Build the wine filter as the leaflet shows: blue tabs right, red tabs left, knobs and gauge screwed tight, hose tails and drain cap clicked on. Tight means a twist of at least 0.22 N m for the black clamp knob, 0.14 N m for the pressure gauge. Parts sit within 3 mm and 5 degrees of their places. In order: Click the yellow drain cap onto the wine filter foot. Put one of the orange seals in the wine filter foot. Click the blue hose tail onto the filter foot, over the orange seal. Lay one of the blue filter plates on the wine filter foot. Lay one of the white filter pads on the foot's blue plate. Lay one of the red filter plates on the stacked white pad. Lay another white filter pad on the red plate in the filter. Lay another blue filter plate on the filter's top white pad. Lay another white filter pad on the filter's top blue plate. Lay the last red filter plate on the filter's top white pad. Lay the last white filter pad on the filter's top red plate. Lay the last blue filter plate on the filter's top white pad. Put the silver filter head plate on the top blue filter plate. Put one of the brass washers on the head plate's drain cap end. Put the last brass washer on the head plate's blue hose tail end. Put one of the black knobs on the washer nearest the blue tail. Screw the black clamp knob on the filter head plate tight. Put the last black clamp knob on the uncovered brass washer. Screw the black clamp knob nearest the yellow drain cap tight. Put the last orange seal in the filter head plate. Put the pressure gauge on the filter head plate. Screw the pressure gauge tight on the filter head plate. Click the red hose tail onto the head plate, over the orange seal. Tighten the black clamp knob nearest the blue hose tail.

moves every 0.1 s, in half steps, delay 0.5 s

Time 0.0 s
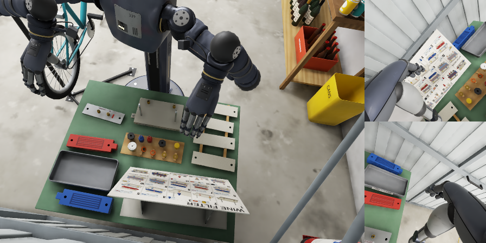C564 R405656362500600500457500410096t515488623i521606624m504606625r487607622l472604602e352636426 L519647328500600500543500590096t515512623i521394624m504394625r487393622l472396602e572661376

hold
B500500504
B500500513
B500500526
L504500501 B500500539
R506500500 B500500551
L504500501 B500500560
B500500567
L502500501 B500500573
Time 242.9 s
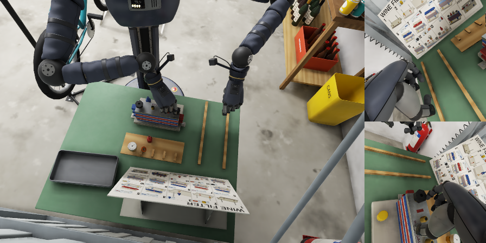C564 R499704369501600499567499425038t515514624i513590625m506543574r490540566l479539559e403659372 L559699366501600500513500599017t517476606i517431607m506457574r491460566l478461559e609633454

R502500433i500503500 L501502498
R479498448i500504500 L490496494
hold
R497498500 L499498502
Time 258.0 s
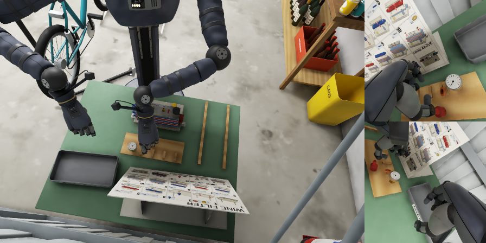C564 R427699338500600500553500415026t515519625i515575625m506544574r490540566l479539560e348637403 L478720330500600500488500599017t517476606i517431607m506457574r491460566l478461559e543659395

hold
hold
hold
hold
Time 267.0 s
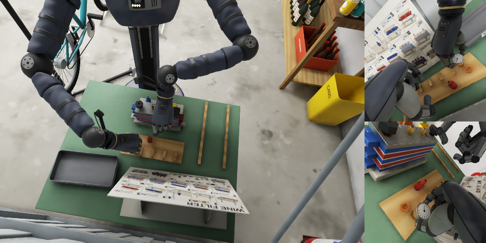C564 R464725329500600500597500524020t515522624i515571625m506544574r490540566l479539559e389657375 L492704344500600499513501599018t517476606i517430608m507456575r490460566l478461560e570649402

R496492502m500500497r500500497l500500498
R489482504 L499502502
R469468505t501510498m500500497r500501497l500501498 L493506499
R448460508 L486512498
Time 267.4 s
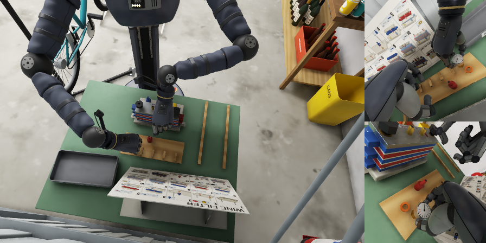C564 R464725329500600500597500523019t515524624i515571625m506544570r490540561l479540555e389657375 L492704344500600499513501599018t517476606i517430608m507456575r490460566l478461560e570649402

R427458511500502500500m500500497l500501498e435470521 L478518495500502500500
R416460515m500501498r499501499e428468528 L471522494500504500500
R415462514500502500500e432472534 L465528491500504500500
R420466513e440474533 L461534490
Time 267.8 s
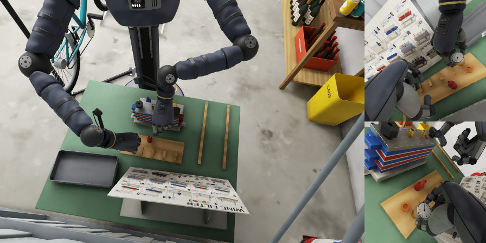C564 R462721330500600500597500524019t515524624i515571625m506544566r490541558l479540553e385656376 L492704344500600499513501599018t517476606i517430608m507456575r490460566l478461560e569650402

R438474511r500501499l500501500 L457536489500504500500
R462484507502502501500 L457538489500504500500
R483492504 L457538489500504500500e455514488
L457540489500504500500
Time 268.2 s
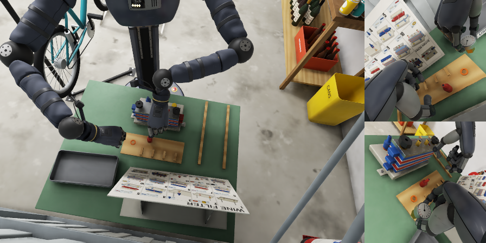C564 R445713333500600499598500522019t515524624i515571625m506545563r490542557l478541551e371650382 L486709343500600500515500599018t517476606i517430608m507456575r490460566l478461560e564653400

L455538488500504500500
L457540489499504502500
L464536493
R500500500 L473534495500502500500
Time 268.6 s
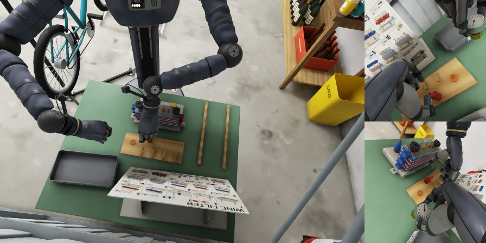C564 R435709335500600499598500521019t515524624i515571625m506545563r490543556l478542551e364646386 L476718341500600500518500598018t517476606i517430608m507456575r490460566l478461560e555657397

L480528496500502500500
L487524497
L493516496
L496512499
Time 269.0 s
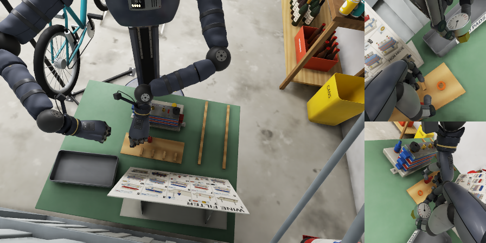C564 R435709334500600500598500521019t515524624i515571625m506545563r490543556l478542551e364646386 L467726338500600500521500598018t517477606i517430608m507456575r490460566l478461560e545661397

hold
hold
L500500500
hold
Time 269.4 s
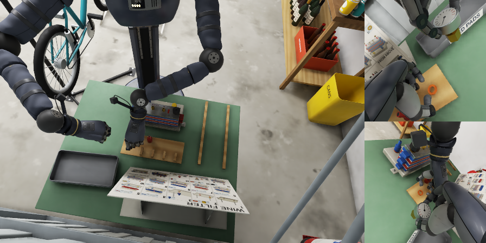C564 R435709334500600500598501521019t515524624i515571625m506545563r490543556l478542551e364646386 L464731338500600500522500598018t517477606i517430608m507456575r490460566l478461560e540663397

hold
L500504500
L502508501
L502516501500502500500e497500500
L500520500
L500516500
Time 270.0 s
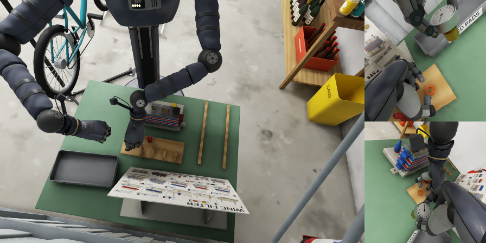C564 R435709334500600500598501521019t515524624i515571625m506545563r490543556l478542551e364646386 L464732337500600500522500598018t517477606i517430608m507456575r490460566l478461560e540664397

L499512502
hold
hold
Lt500496500i500504500
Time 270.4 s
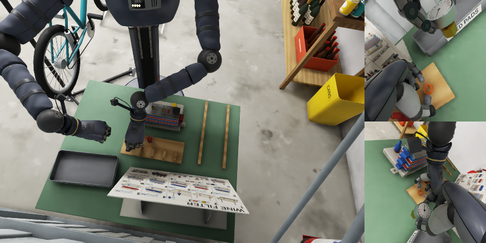C564 R435709334500600500598501521019t515524624i515571625m506545563r490543556l478542551e364646386 L464735337500600500522500597018t517477606i517430608m507456575r490460566l478461560e539664398

Rt500510498 Lt500495500i500505500
Li501505500
Li501505500
Lt500498500i500505500
Lt500498500i500505500
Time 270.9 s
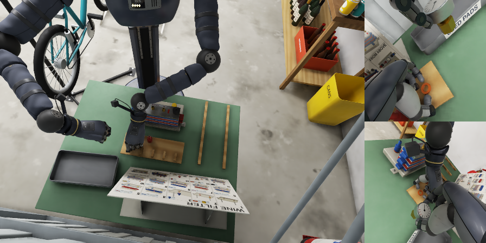C564 R435709334500600500598501521019t515524624i515571625m506545563r490543556l478542551e364646386 L464737338500600500522500597018t517476606i517430608m507456575r490460566l478461560e538665398

Lt500501500i500501500
Lt500499499i500503498m500500498r500500499l501499499
Lt500497499i501503498m500500497r500500497l501499497
L500494500t501496499i501504498m500500497
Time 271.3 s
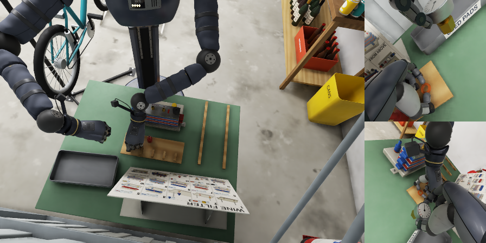C564 R435709334500600500598500521019t515524624i515571625m506545563r490543556l478542551e364646386 L464737338500600500522500597010t517471606i518437608m507456575r490460566l478461560e538665398

L500488500m500500497r500500497l501500497
L501484498t500497498m500500497r500500497
L501482498m500500497r500500497l500500498
L500486500
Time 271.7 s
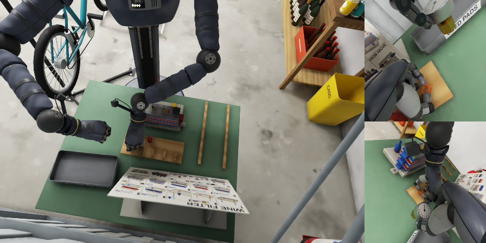C564 R435709334500600500598501521019t515524624i515571625m506545563r490543556l478542551e364646386 L464737338500600500522500597009t517472606i518438608m507456573r490460566l479461559e538665398

Lm500500497r500499497l500500498
hold
hold
L502486501m500499498r500499499l500499499
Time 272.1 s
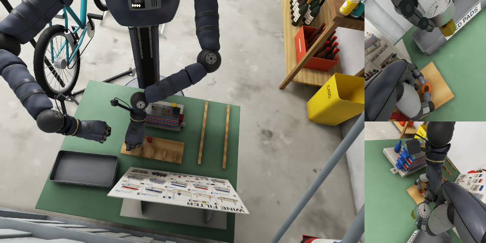C564 R435709334500600500598500521019t515524624i515571625m506545563r490543556l478542551e364646386 L464734337500600500522500597008t518470607i518438608m507456569r490460562l479461556e539664397

L503468503
L506442505
L511424509r499499499l500499499e530462486
L520414517e542458488
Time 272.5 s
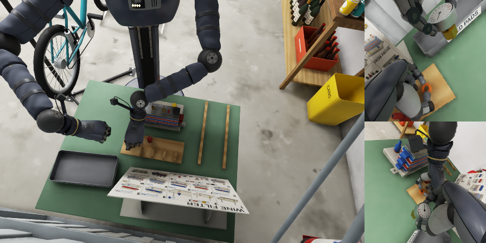C564 R435709334500600500598501521019t515524624i515571625m506545563r490543556l478542551e364646386 L464733337500600500522500597008t518470607i518437608m507456566r490459559l479461553e539664397

L532418527e552460494
L546430539
L556442548503500500500
L567460557504500501500
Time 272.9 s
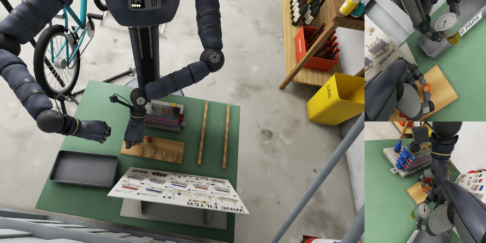C564 R435709334500600500598500521019t515524624i515571625m506545563r490543556l478542551e364646386 L465724338500600500522500597009t518470607i518437608m507455565r490459558l478459553e544659395

L573474559
L573486562e580486539
L573492562503500500500
L564500555
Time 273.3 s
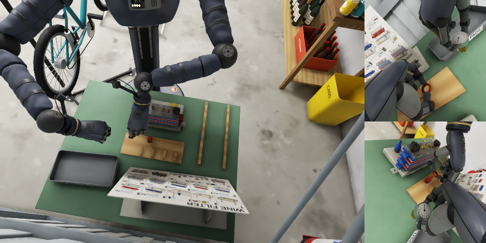C564 R435709334500600500598500521019t515524624i515571625m506545563r490543556l478542551e364646386 L472708345500600500522500597009t518470606i518437608m507455564r490458557l478459552e557652396

L550510543504500501500
L530516526t498498499i501506498
L514516512
hold
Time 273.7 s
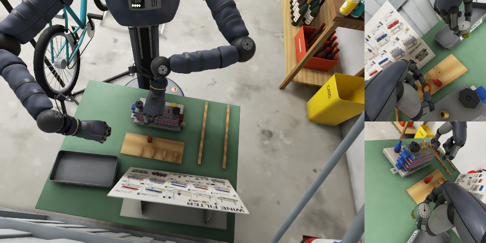C564 R435709334500600500598500521019t515524624i515571625m506545563r490543556l478542551e364646386 L486703356499600501522499597009t518470606i518437608m507455564r490458557l478459552e570650402

hold
hold
hold
hold
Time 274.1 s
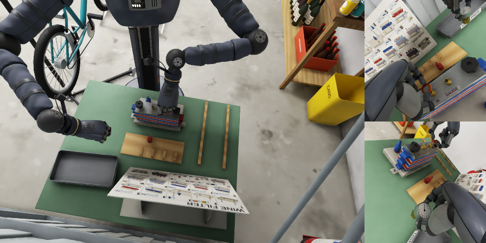C564 R435709334500600500598501521019t515524624i515571625m506545563r490543556l478542551e364646386 L497704365498600503522498597009t518470607i518437608m507455564r490458557l478459552e581650411

L500502500
L500504500499500502500
L499506502499500504500
L499508502499500504500
L500512500
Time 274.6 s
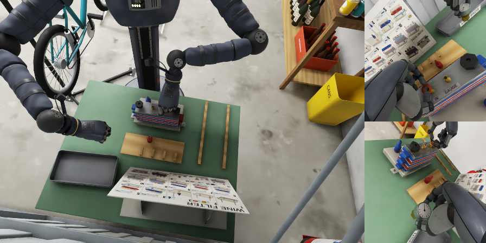C564 R435709334500600500598501521019t515524624i515571625m506545563r490543556l478542551e364646386 L497705365499600503522497597009t517470607i518438609m507455564r490458557l478459552e581651411

L502512501500500503500
L500512500
L500512500
L500512500
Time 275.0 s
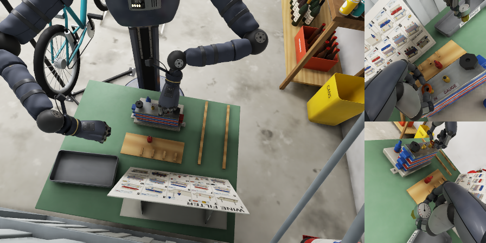C564 R435709334500600500598500521019t515524624i515571625m506545563r490543556l478542551e364646386 L497706365497600502522498597009t517470607i518438609m507455564r490458557l478459552e582651412

L500508500
Rt499510498i502488497 L500506500
hold
L502502501
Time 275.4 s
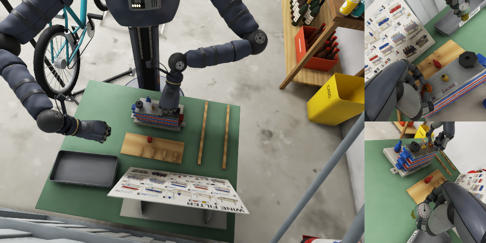C564 R435709334500600500598501521019t515524624i515571625m506545563r490543556l478542551e364646386 L497709365495600503522499597009t517470607i518438609m507455564r490458557l478459552e582653413

hold
hold
Li501505497
Lt500499499i500502499
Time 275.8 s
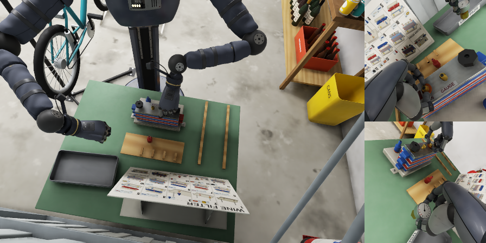C564 R435709334500600500598501521019t514523624i515570625m506545563r490543556l478542551e364646386 L497711365495600502522499597009t517470607i518438609m507455564r490458557l478459552e582654413

Rt502511498i501490498 Lt500501500i500499500
Lt500502500i500498500
Lt500504501i500497500
Lt499506500i499492500m500501504r500501502l500500502
Lt500504499i499494499m500501506r500501504l500500503
Lt500502499m500500506l501502505
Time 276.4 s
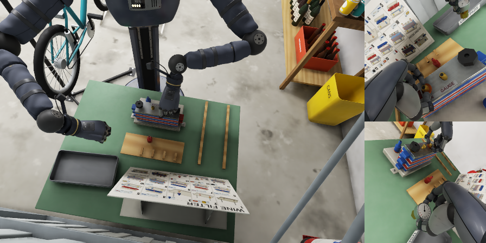C564 R435709334500600500598501521019t514523624i516570625m506545563r490543556l478542551e364646386 L497711365495600502522499597009t517470607i518438609m507455564r490458557l478459552e582654414

Lm500500505l500501503
R502492501 L500492500m500500504r500500502
R502484501 L502482501r500500502l500500502e500486494
R511470509 L510466501e510474498
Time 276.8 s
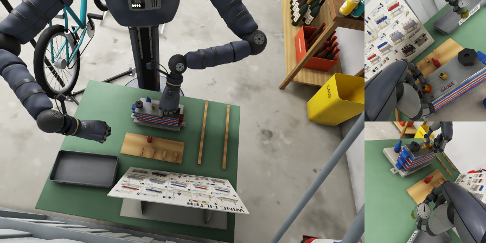C564 R435709334500600500598501521020t514523624i515570625m506545563r490543556l478542551e364646386 L497711365495600502522499597017t517476607i518432608m507456567r490459558l478459553e582654414

R524458518 L523452501r500500502e520466504
R545456530 L546452502498498499500r500500502l501500501
R564460542501500498500 L570462504500496497500
R575468551 L590476503500496497500r500500502
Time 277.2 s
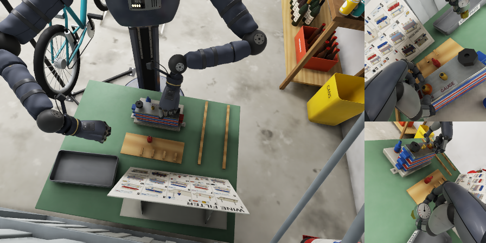C564 R436708334500600500598500521020t514523624i515570625m506545563r490543556l478542551e364646386 L497710365495600502522499597018t517476606i517430608m507456573r490459562l478460557e582653413

R580472555 L602490503498496499500r500501501l500501501
R581474556e524496478 L607500504498496499500e557468581
R581474556 L608502503500496497500e550466580
R580474555 L608502503500496497500e542466578
